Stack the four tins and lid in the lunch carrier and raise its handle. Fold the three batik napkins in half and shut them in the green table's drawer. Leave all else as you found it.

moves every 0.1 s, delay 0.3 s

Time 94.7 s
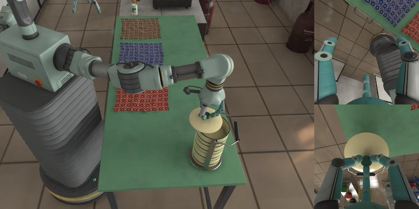C547 R554682408500600500560500580022t500481646i516509646m483509646e486637412 L399674603500600500590500457142t500582647i571459647m429459647e330625594

R509510497
R504511498
R500508499
hold
R497500500t500514493
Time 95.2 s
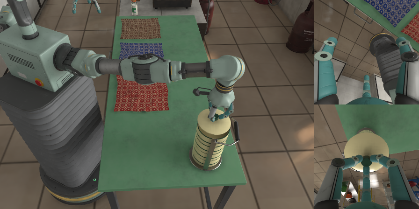C547 R562685407500600500560500580022t500481646i516509646m483509646e494640423 L399674604500600500590500457142t500582647i571459647m429459647e330625593

hold
hold
hold
hold
hold
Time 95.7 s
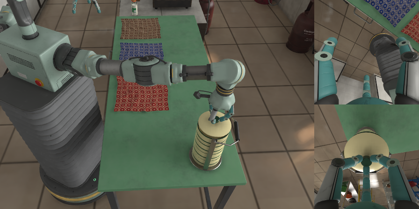C547 R562686407500600500560500580022t500481646i516509646m483509646e494641422 L399674603500600500590500457142t500582647i571459647m429459647e330625593

R497499500501500500500
R496500500
R496502500
R496504500
R496504499
R496504499
R496504499
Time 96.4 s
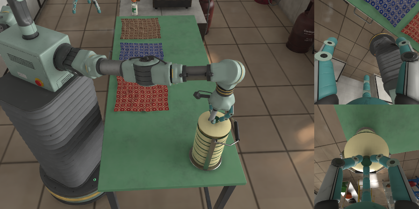C547 R562687407500600500560500580022t500481646i516509646m483509646e494641421 L399674603500600500590500457142t500582647i571459647m429459647e330625593

R497504500
R497505500
R497505500
R497505500
R497504500
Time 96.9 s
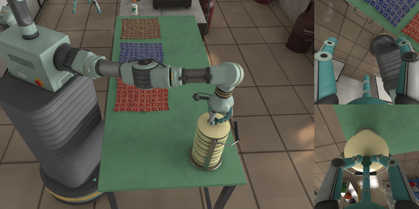C547 R561689407500600500560500580022t500481646i516509646m483509646e493642419 L399674603500600500590500457142t500582647i571459647m429459647e330625593

R498505500
R498499500
hold
hold
hold
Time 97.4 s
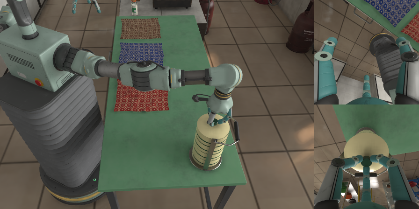C547 R561691407500600500560500580022t500481645i516509646m482509646e492643418 L399674603500600500590500457142t500582647i571459647m429459647e330625593

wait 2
Rt500512495i487491493m514490492
Rt500505498i494496497m506496497
Rt500499500i501500500m499500500
Rt500498500i502501500m499501500
Rt500497500i502502500m498501500
Rt500497500i503502500m497502500
Rt500492500i508505500m493505500
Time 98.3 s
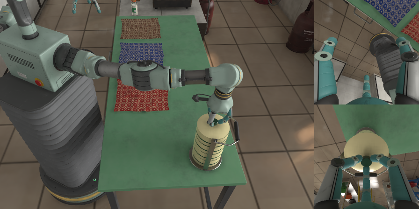C547 R561690407500600500560500580026t500479646i517510646m481510646e493643418 L399674603500600500590500457142t500582647i571459647m429459647e330625593

hold
hold
hold
hold
Rt500499501
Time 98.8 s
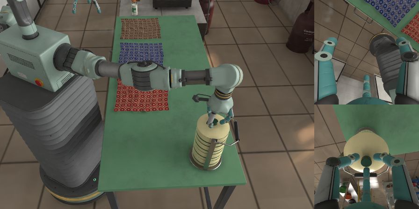C547 R561691407500600500560500580043t500471646i525515646m474515646e493643418 L399674603500600500590500457142t500582647i571459647m429459647e330625593

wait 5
R497499500
hold
hold
hold
R497495499
R497490500
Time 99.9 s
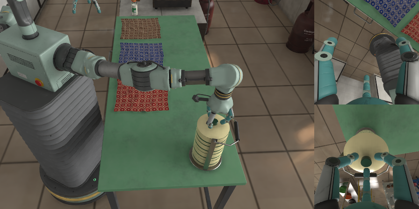C547 R561691407500600500560500580045t500470647i526515646m474515646e492643418 L399674603500600500590500457142t500582647i571459647m429459647e330625593

R497482500
R497476502
R497473507
R497475512
R496480514
R496485512
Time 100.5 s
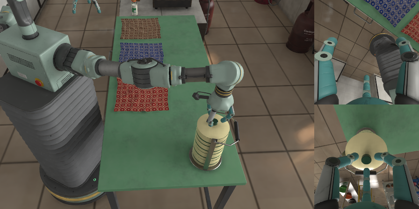C547 R561686407500600500560500580045t500470647i526515646m474515646e493639421 L399674603500600500590500457142t500582647i571459647m429459647e330625593

hold
hold
R498498501
hold
hold
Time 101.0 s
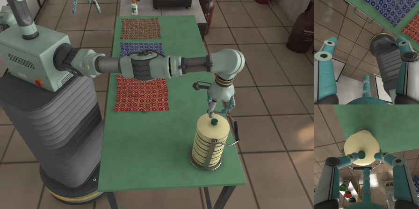C547 R561679412500600500560500580045t500470647i526515646m474515646e493636423 L399674603500600500590500457142t500582647i571459647m429459647e330625593

hold
Rt500503500i500500501m501500501
Rt500517502i494498502m504498503
Rt500538498i496501508m503498508
Rt500553487i489498508m509494508
Rt500544484
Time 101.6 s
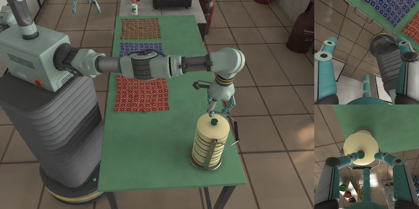C547 R561679412500600500560500580044t500471647i526515647m474515647e493636423 L399674603500600500590500457142t500582647i571459647m429459647e330625593

hold
Rt500510493
Rt500502498i497499499m503498499
Rt500497502i490493490m510494490
Rt500483510i497495476m508495476
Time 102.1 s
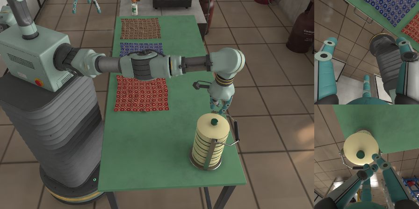C547 R561679412500600500560500580031t500529634i516514655m482510655e493636423 L399674603500600500590500457142t500582647i571459647m429459647e330625593

Rt500474513i501496461m500500461
Ri510502463m491506463
Rt500479509i503503475
Rt500486507i501503486m499504489
Rt500494502i503502496m498502496
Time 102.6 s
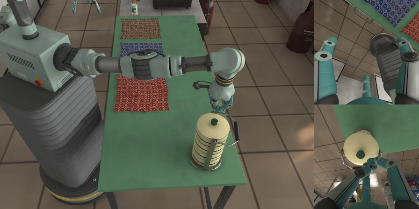C547 R561679412500600500560500580015t500520637i513505628m488504629e493636423 L399674603500600500590500457142t500582647i571459647m429459647e330625593

hold
R497498501500499500500
R496498503499496499500
R496498507497492499500
R495497511494488498500
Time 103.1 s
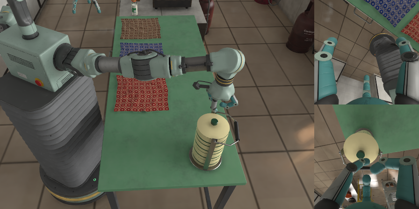C547 R561679412500600500560500580009t500500647i516509608m484509608e493636423 L399674603500600500590500457142t500582647i571459647m429459647e330625593

R494496515492485498500
R494496518491482498500
R494497519490480498500
R495498519490479499500
R496498519489478500500
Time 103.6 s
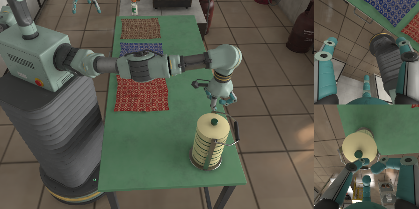C547 R560678416502600493547505588010t500500647i517509608m483510608e489633418 L399674603500600500590500457142t500582647i571459647m429459647e330625593

R497498518489478500500
R498499518488478501500
R498500518488478501500e503496507
R499501517488479502500
R500501516488479502500
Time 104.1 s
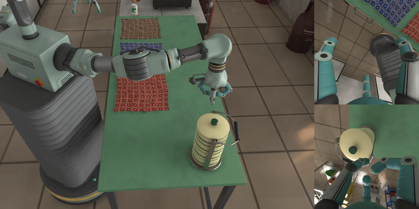C547 R559678423507598480522518596010t500500647i517509608m483510608e487629418 L399674603500600500590500457142t500582647i571459647m429459647e330625593

R501501515488479503500
R501502514488479504500
R501502514488480505500
R502503513487480505500
R503503513487480505500
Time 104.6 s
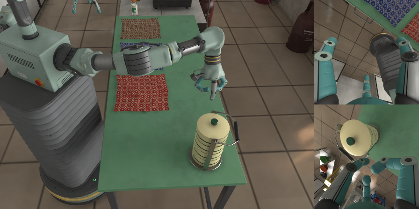C547 R560679429512593466492535593010t500500647i517509608m483510608e488627422 L399674603500600500590500457142t500582647i571459647m429459647e330625593

R503504512487480506500
R503505511487481506500
R504505510486481507500
R504506510486482507500
R505506509486482508500
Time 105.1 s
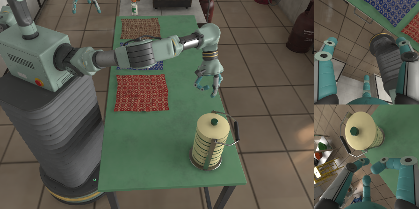C547 R562681435516586453462550578010t500500647i517509608m483510608e490625428 L399674603500600500590500457142t500582647i571459647m429459647e330625593

R505506508486482509500
R505506507486483509500
R505507507485483510500
R505507506485484510500
R506508505485484510500
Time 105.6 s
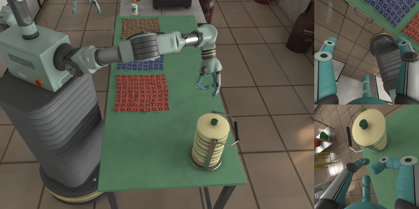C547 R564683438520579442441557557010t500500647i517509608m483510608e493624436 L399674603500600500590500457142t500582647i571459647m429459647e330625593

R506508504485484511500
R506508503485485511500e510508522
R506508502485485512500
R506509502485486512500
R506510501484486513500
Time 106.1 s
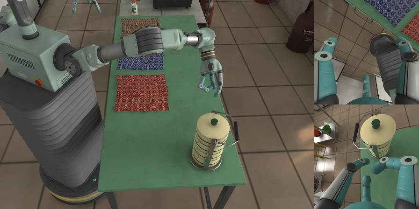C547 R567687441524567430421556526010t500500647i517509608m483510608e496624445 L399674603500600500590500457142t500582647i571459647m429459647e330625593

R506510500484487513500
R505509500484487513500
R505509498484488514500
R505509498484489514500
R505510496484489515500
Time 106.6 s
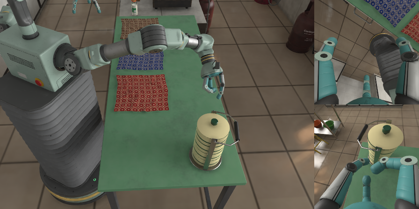C547 R571691441527555421410543499010t500500647i517509608m483510608e500628454 L399674603500600500590500457142t500582647i571459647m429459647e330625593

R505511496484490515500
R505511495484490515500
R505511494483491515500
R505510493483492515500
R504511492483492515500
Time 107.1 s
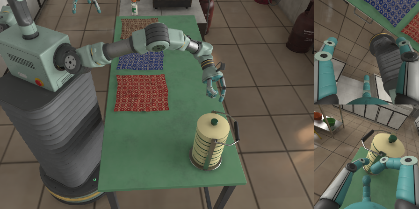C547 R573695440530543415405523479010t500500647i517509608m483510608e502632463 L399674603500600500590500457142t500582647i571459647m429459647e330625593

R504511491484493516500
R503511490484493516500
R502510489484494516500
R501509489485495515500
R501508491487496512500
